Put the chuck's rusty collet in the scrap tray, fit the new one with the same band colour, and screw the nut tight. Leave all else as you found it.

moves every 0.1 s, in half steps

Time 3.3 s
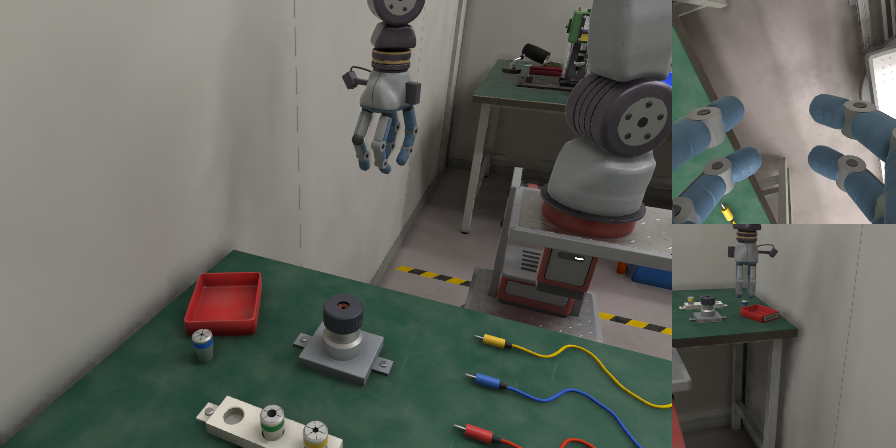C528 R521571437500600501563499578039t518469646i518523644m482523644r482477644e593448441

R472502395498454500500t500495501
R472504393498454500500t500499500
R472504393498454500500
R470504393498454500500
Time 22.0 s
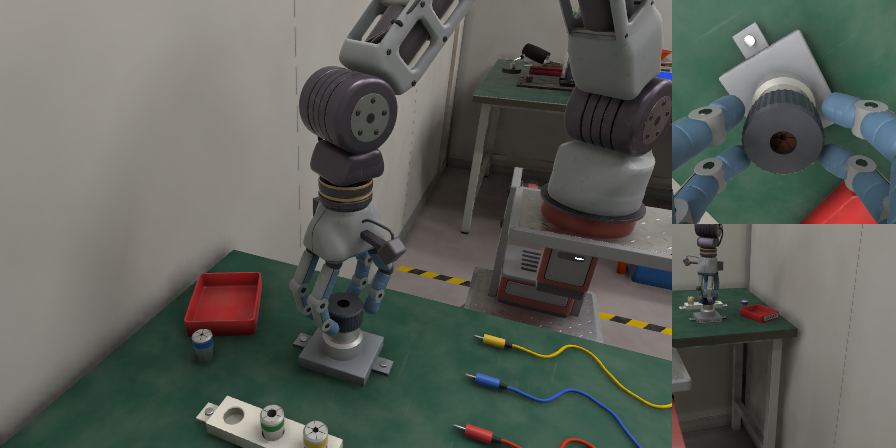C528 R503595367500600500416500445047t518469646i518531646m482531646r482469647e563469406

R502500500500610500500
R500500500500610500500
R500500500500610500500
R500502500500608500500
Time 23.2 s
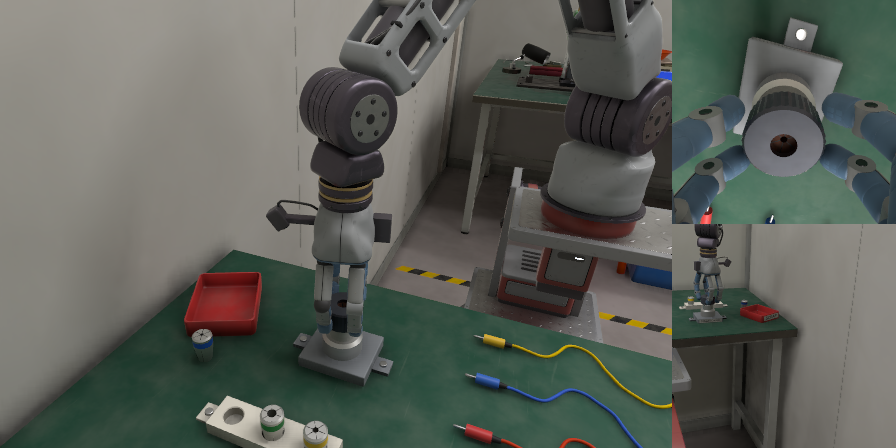C528 R503595367500600500522500598047t518469646i518531646m482531646r482469647e563469406

R500500500500610500500
R500500500502586500500
R500500500500542500500
R500500500500512500500
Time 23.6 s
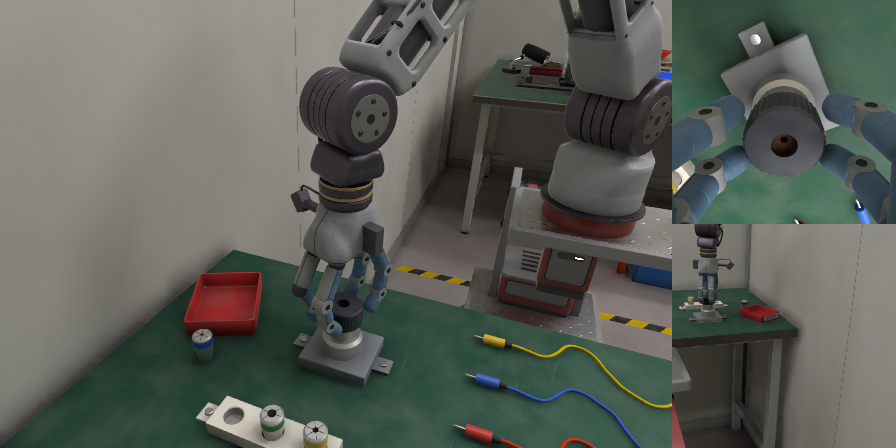C528 R503595367500600500572500569047t518469646i518531646m482531646r482469647e563469406

hold
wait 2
Rt500503500i500497500m500497500r500504500
Rt500507500i500493500m500493500r500507500
Rt500510500i500490500m500490500r500506500
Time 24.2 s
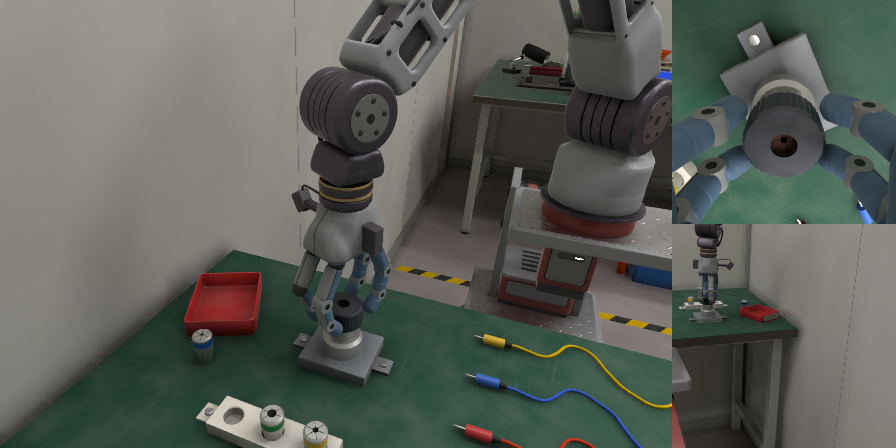C528 R503595367500600500573500568041t518472646i518529646m482529646r482472647e563469406

Rt500505500i500495500m500495500r500506500
Rt500501500i500499500m500499500r500502499
Rt500514495i500481493m500480493r500521492
Rt500528488i500463482m500461482r500539481
Rt500536480i500452470m500451469r500550469
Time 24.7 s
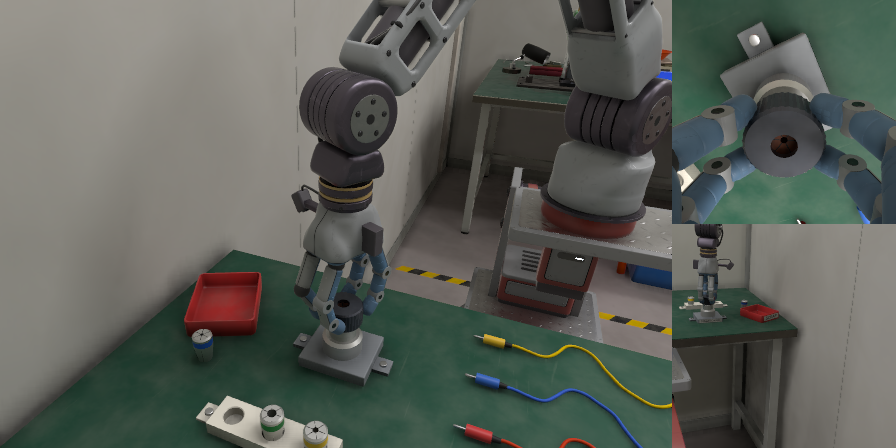C528 R503595367500600500573500568030t519477646i518523646m482525646r482476646e563470406

R502500500500476500500t499535481i500454471m500452470r500548470
R500498500500434500500t499533482i500454472r500548471
R500498500500402500500m500453471
R500498500500392500500
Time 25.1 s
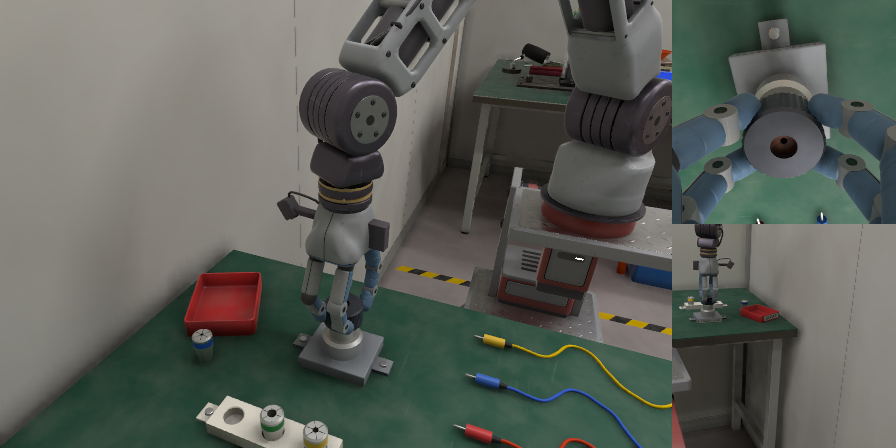C528 R503595367500600500540500592027t520479645i518522645m482524646r482476646e563470405

R502498500500392500500
R502498500500392500500
R502498500500390500500
R502498500498390500500
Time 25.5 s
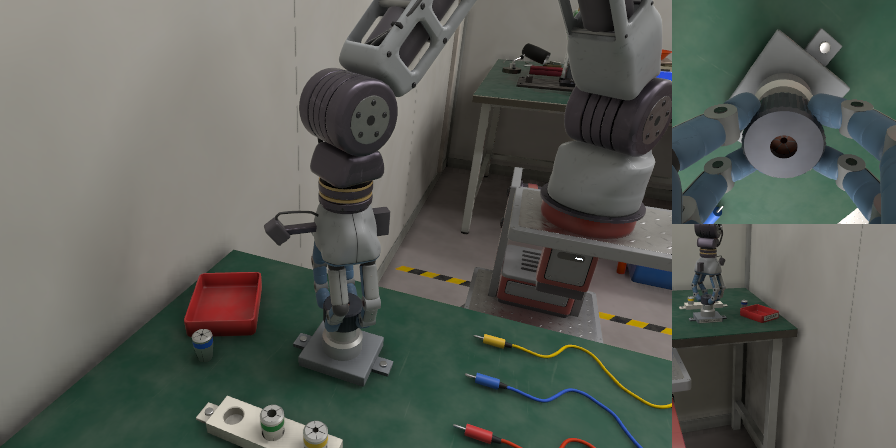C528 R503595366500600500463500593027t520479645i518522645m482524646r482476646e563470405

R502498502498390500500
R502496502500390500500
R502496502500390500500
R502496502500392500500
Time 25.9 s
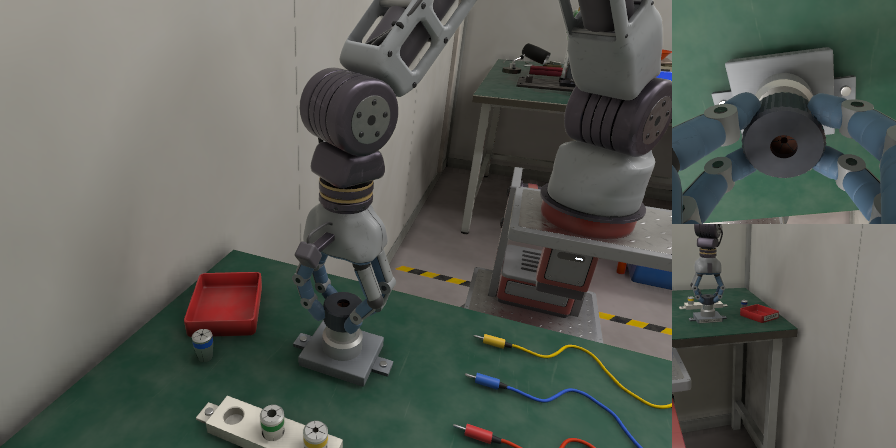C528 R503595366500600500408500539027t520479645i518522645m482524646r482476646e563470405

R500496502500392500500
R500496502500390500500
R500496502498390498500
R500496502498392498500
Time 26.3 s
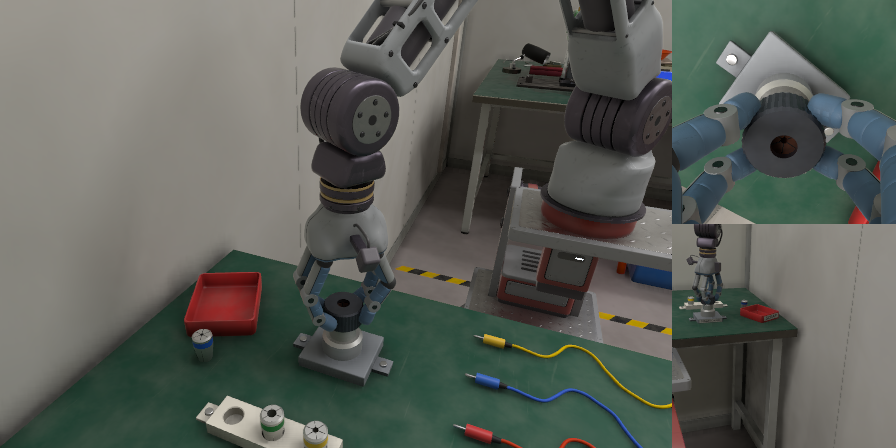C528 R503595366500600500408500462027t520479645i518522645m482524646r482476646e563470405

R500496502500392500500
R500496502500390500500
R500496502500390500500
R498496502498390500500t497532483i501454472m501453471r501548471
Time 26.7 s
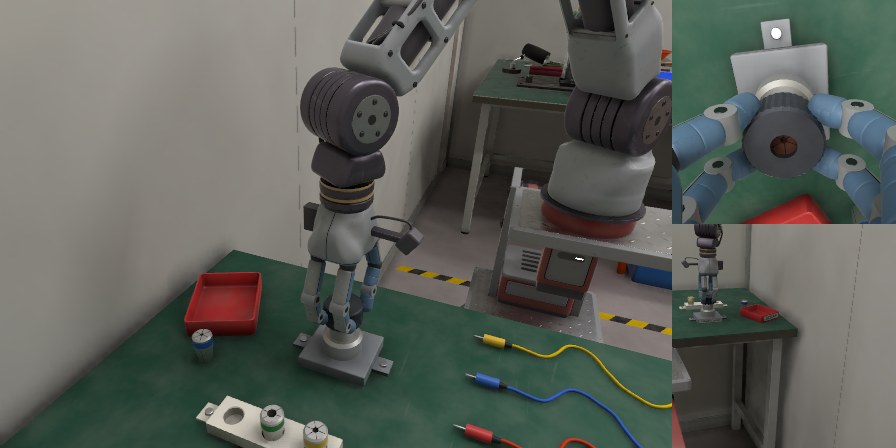C528 R503595366500600500462500408027t520479645i518522645m482524646r482476646e563469405

R498496502500390500500i501454472m501453471r501548471
R498496502500392500500i501454472m501453471r501548471
R498496500500392500500i502454472m502453471r502547471
R498496500500390500500i502454472m502453471r502547471
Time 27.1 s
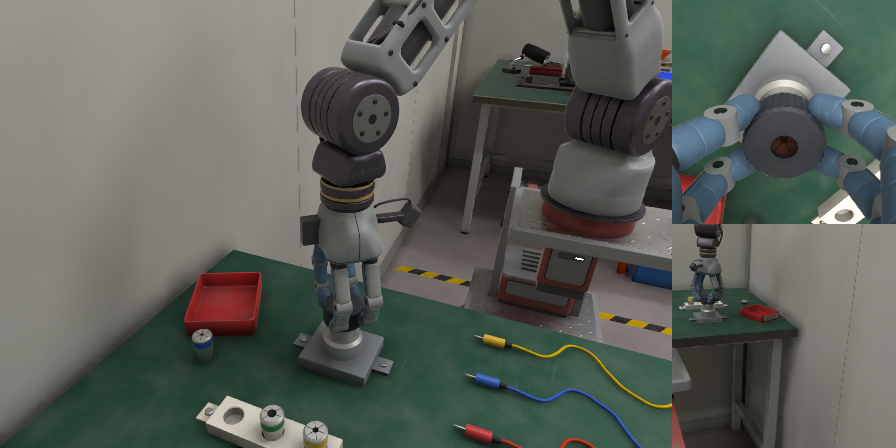C528 R503595367500600500539500408028t519479645i518522645m482524646r482476646e563469406

R498494500500390500500i502454472m502453471r502547471
R498494500500390500500i502454472m502453471r502548471
R498496500500392500500i502454472m502453471r502547471
R498494500500392500500i502454472m502453471r502547471
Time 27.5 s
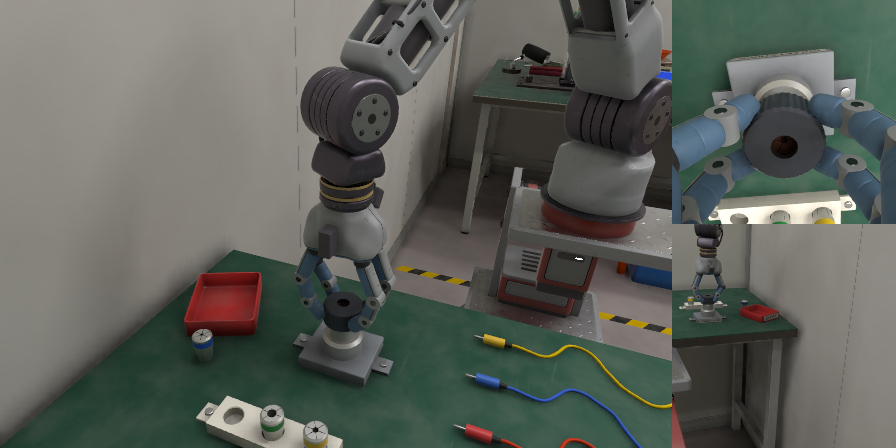C528 R503595367500600500593500463028t519479645i518522645m482524646r482476646e563469406

R498494500500390500500i502454472m502453471r502547471
R500494500500390500500i502454472m502453471r502547471
R500494498500414500500i502454472m502453471r502547471
R500494498500456500500i502455472m502453471r502547471
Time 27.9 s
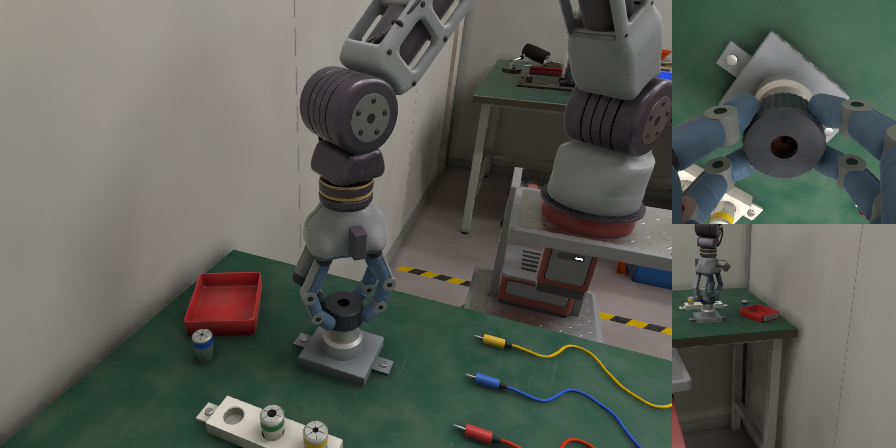C528 R503595367500600500594500535028t519479645i518522645m482524646r482476646e563469406

Ri502454472m502453471r502547471
Ri502454472m502453471r502548471
Ri502454472m502453471r502547471
Rt499517493i501474489m501473489r501527489
Rt500501500i500499500m500499500r500501500
Rt500499500i500500501m500500501r500500501
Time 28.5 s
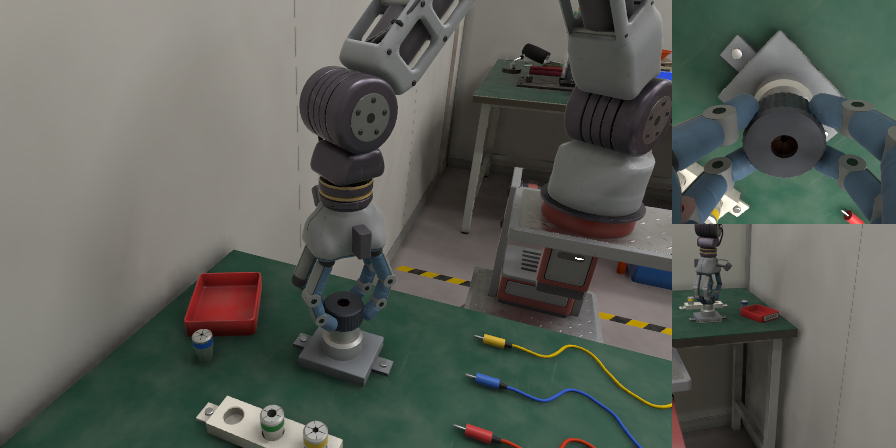C528 R503595367500600500592500540029t520478645i518523646m482524646r482476646e563469406

R500496500i500499500m500500499r500500499
Rt500500499i500499499m500499499r500500499
Ri500500499m500500499r500500499
Rt500496500i500504499m500503500r500496500
Rt499494500i500506500m500505500r500495500
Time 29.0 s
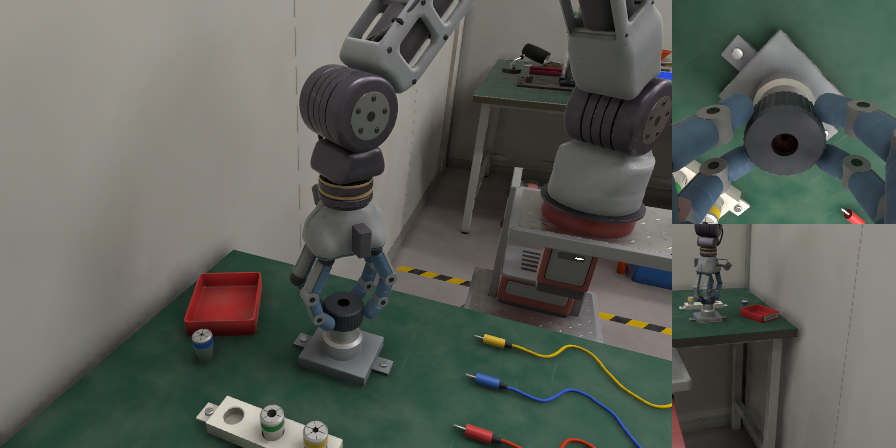C528 R503594367500600500592500540036t520475646i518526646m482528646r482473646e563469406

Rt499494501i500506500m500505500r500495500
Rt499497501i500503501m500502501r500498501
R502500500500524500500
R502502500500566500500m500499500
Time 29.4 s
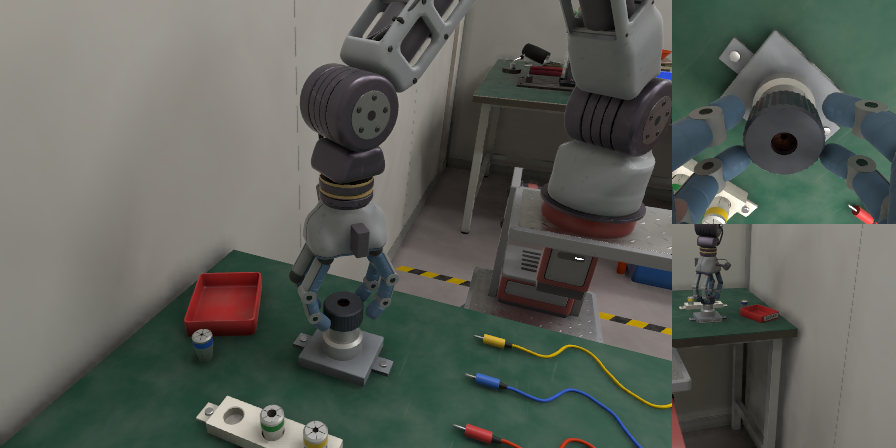C528 R503594367500600500594500534047t519469647i518532647m482532647r482469647e563469406

R500502500500596500500
R500502500500606500500
R500500500500608500500
R500500500500610498500
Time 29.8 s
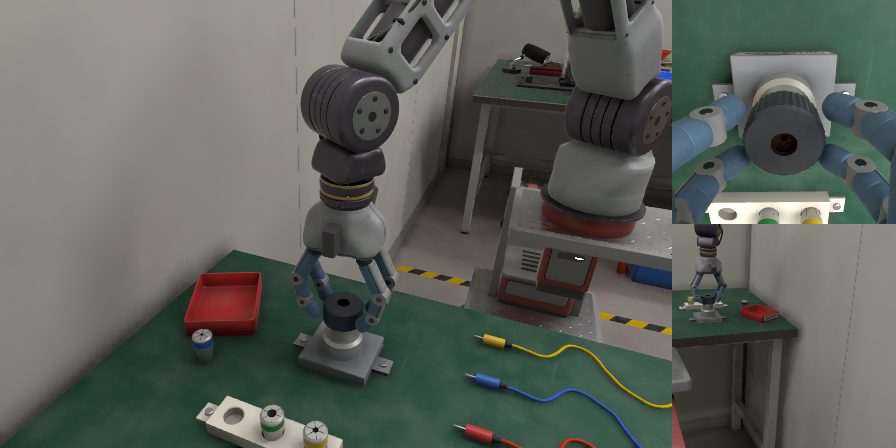C528 R503594367500600500593500462046t519469647i518531647m482531646r482469647e563469406

R500500500500610498500
R500500500500610500500
R500500500502608500500
R500500500502608500500
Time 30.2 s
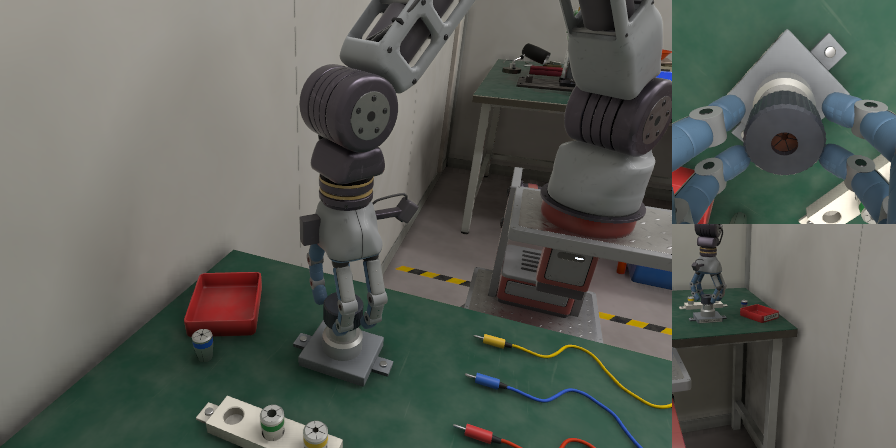C528 R503594367500600500529500404046t519469647i518531647m482531646r482469647e563469406

R500500500500610500500
R500500500500610500500
R500500500500610500500
R500500500500608500500
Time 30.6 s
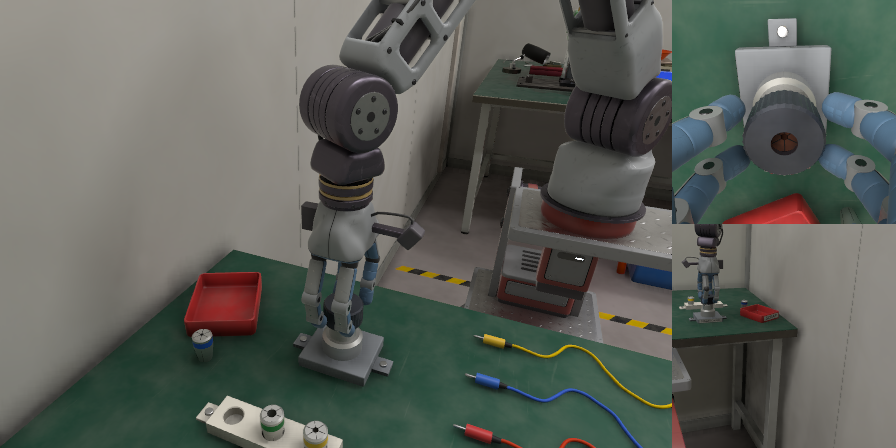C528 R503594367500600500452500412046t519469647i518531647m482531646r482469647e563469406

R500500500500608500500
R500502500500610500500
R500500500500610500500
R500500500500608500500
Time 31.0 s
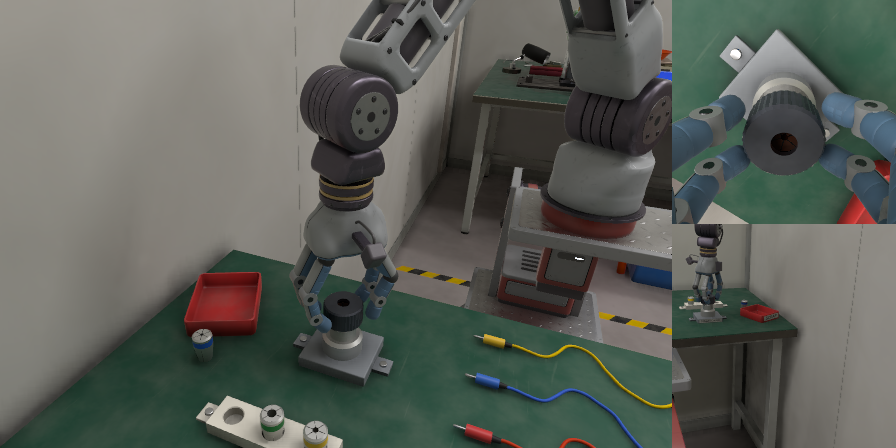C528 R503594367500600500404500473046t519469647i518531647m482531646r482469647e563469406

R500500500502608500500
R500500500502610500500
R500500500500610500500
R500500500500608500500
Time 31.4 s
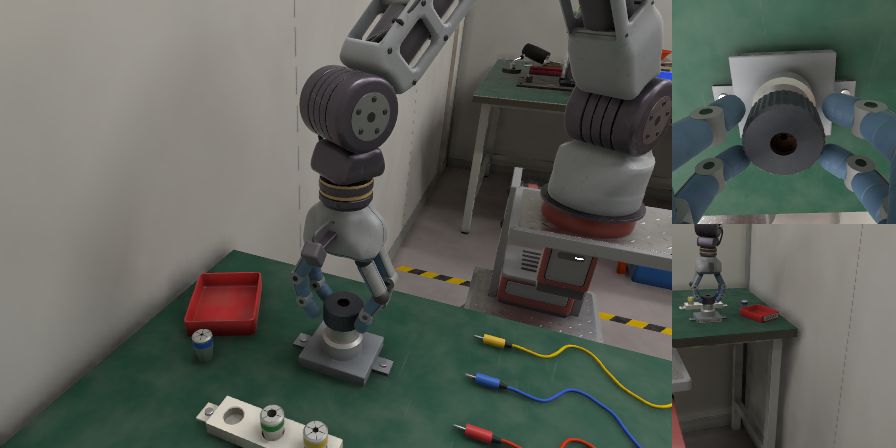C528 R503594367500600500413500549046t519469647i518531647m482531646r482469647e563469406

R500500500500608500500
R500500500500610500500
R500500500500610500500
R500502500500608500500
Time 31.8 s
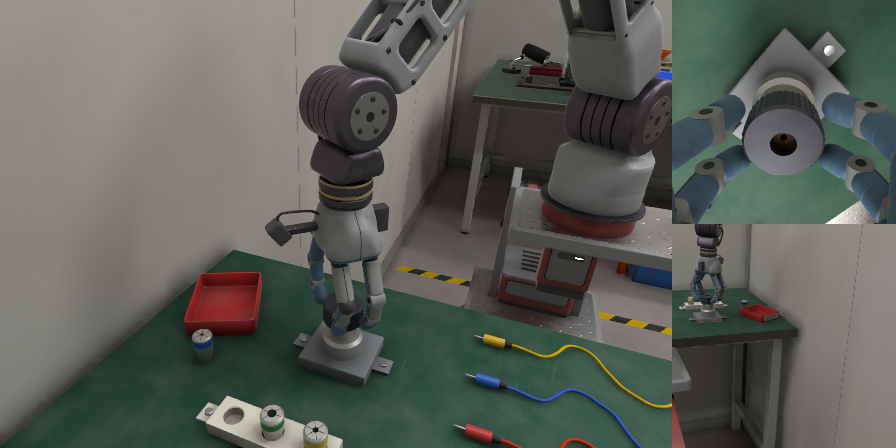C528 R503594367500600500474500596046t519469647i518531647m482531646r482469647e563469406

R500502500502608500500
R500500500502610500500
R500500500500610500500
R500500500500608500500
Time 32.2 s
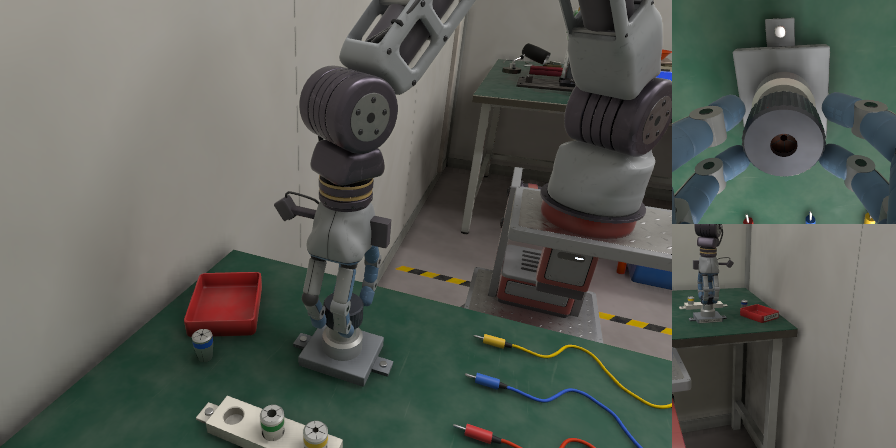C528 R503595367500600500550500587046t519469647i518531647m482531646r482469647e563469406

R500500500500586500500
R500500500500544500500
hold
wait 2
Rt500504500i500496500m500497500r500504500
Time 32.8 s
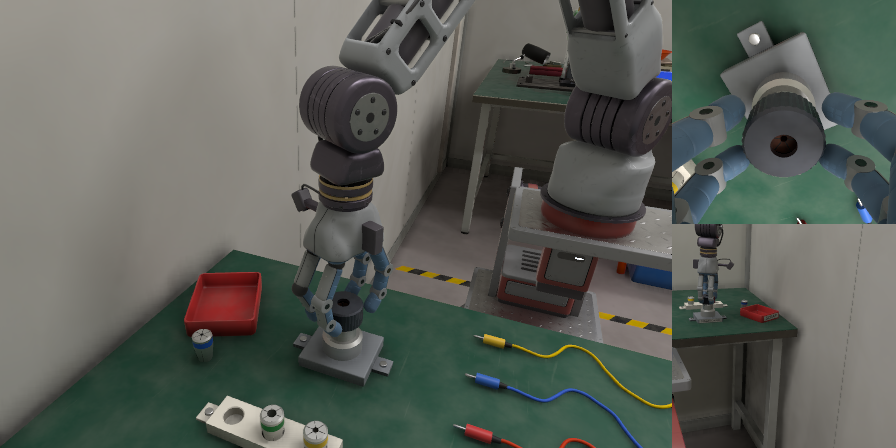C528 R503595367500600500573500569046t519469647i518531647m482531646r482469647e563469406

Rt500507500i500493500m500493500r500506500
Rt500505500m500490500r500506499
Rt500505500i500495500m500495500r500506500
Rt499500500i500498500m500501500r500501500
Rt500514495i500480493m500480493r500520493
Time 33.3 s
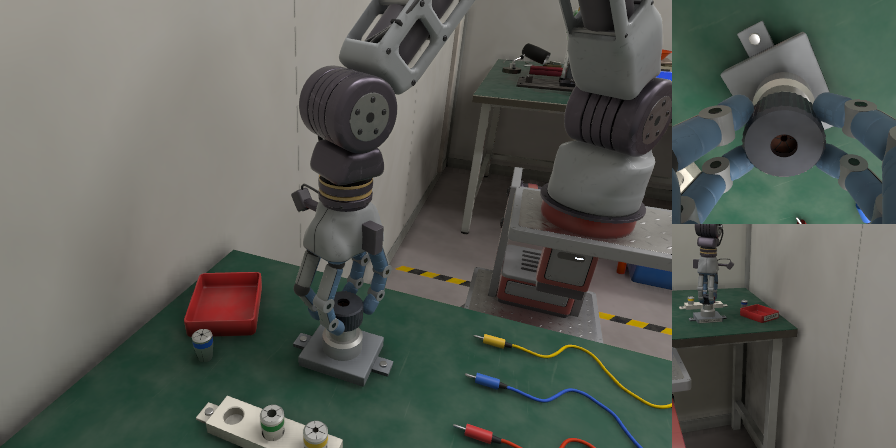C528 R503595367500600500573500569035t518474647i518525647m482527647r482474647e563469406

Rt500527488i500462482m500461481r500539481
Rt500530486i500460479m500459478r500541478
R500498500500476500500t499525489i500465483m500463482r500536482
R500498500500434500500t499524490m500464483r500536483
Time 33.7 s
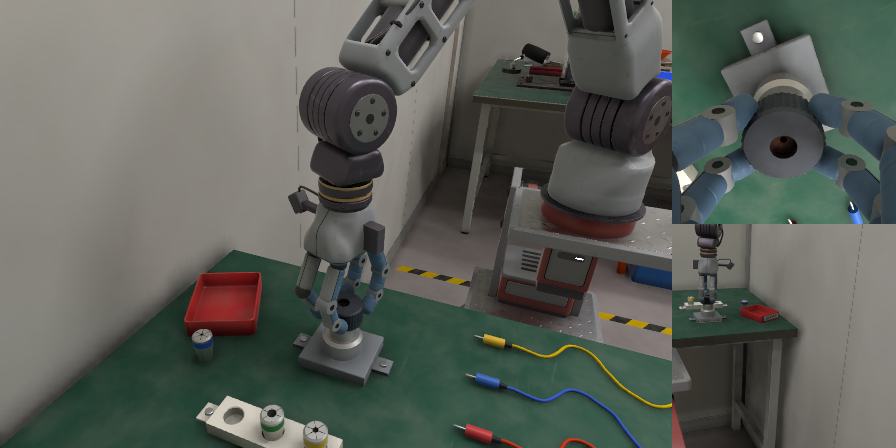C528 R503595367500600500564500577029t519477645i518522646m482524646r482476646e563469406

R500498500500404500500
R500498500500394500500
R500496500500392500500t499527487i500462479m500460479r500540479
R500496500498390500500t499531485i500458476m500456475r500544475
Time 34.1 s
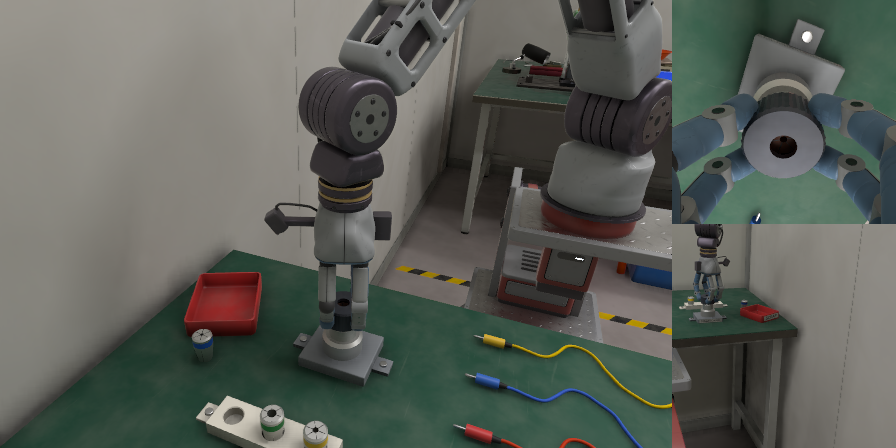C528 R503595367500600500492500600029t520478645i518522646m482524646r482476646e563470405

R500496500498390500500t499534483i500454472m500452471r500548471
R502496500500390500500
R502496500500390500500
R502496500498392500500
